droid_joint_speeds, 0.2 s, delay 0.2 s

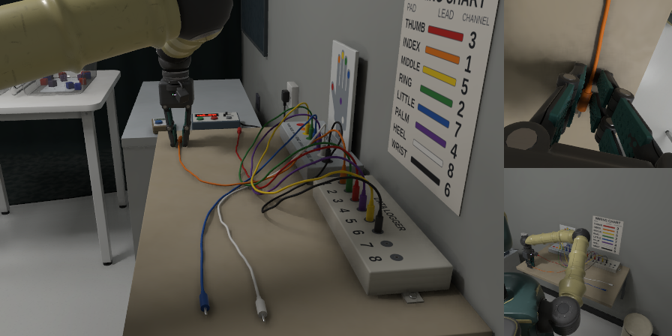R joints 103 10 70 87 -75 -73 15, 748 156 818, 0 0 -100, -85 53 0, 17. Torso joints 525. Base. Camera 242 -920 1219, 52 76 -38, 83 -56 0

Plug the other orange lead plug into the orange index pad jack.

[0.02, 0.00, 0.00, 0.00, 0.01, -0.01, 0.00, 1.00, 0.001, 0.000, 0.000, 0.00]
